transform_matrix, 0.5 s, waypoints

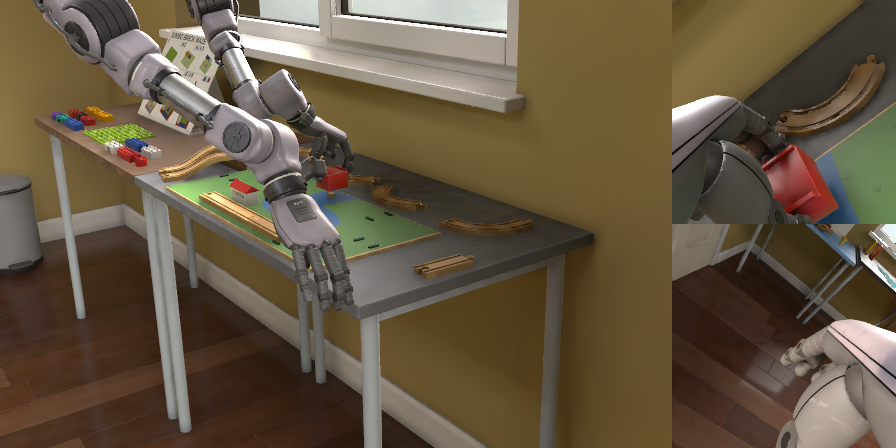R 618 74 824, 0 0 -100, 100 0 0, 96, tips 15 -12 123, 26 105 124, 5 106 125, -16 106 122, -40 102 103. L 71 450 805, 0 0 -100, -3 -100 0, 47, tips 15 -15 124, 23 -78 125, 5 -78 125, -12 -43 56, -28 -40 51. Base. Camera 1627 -538 1332, -80 51 -33, 55 84 -4
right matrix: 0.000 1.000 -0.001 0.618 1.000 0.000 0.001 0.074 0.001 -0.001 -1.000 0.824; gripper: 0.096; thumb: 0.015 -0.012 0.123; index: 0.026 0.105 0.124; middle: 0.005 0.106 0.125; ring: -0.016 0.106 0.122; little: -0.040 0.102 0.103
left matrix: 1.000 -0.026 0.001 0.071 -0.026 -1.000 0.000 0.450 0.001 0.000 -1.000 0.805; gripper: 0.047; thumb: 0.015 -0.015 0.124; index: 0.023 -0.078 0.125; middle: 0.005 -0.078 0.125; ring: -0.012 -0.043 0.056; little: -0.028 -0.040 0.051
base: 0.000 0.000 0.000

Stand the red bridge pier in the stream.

right matrix: 0.000 1.000 0.000 0.618 1.000 0.000 0.000 0.074 0.000 0.000 -1.000 0.824
left matrix: 1.000 -0.003 -0.008 0.064 -0.003 -1.000 0.001 0.453 -0.008 -0.001 -1.000 0.798; gripper: 0.032; thumb: 0.016 -0.031 0.122; index: 0.022 -0.070 0.124; middle: 0.005 -0.070 0.123; ring: -0.012 -0.042 0.056; little: -0.027 -0.039 0.052
